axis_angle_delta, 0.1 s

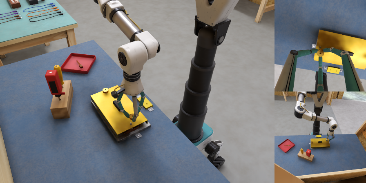R 505 64 93, 0 0 -100, -41 -91 0, 22, tips 0 -17 199, 15 8 199, -15 10 199. Base. Camera 884 592 808, -45 -59 -67, -79 61 0

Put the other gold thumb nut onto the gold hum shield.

position: 0.5 0.1 -0.4; gripper: 0.7; thumb: 0.0 1.0 -0.3; index: -1.4 -0.8 -0.5; middle: 1.3 -0.7 -0.5
base: 0.0 0.0 0.0
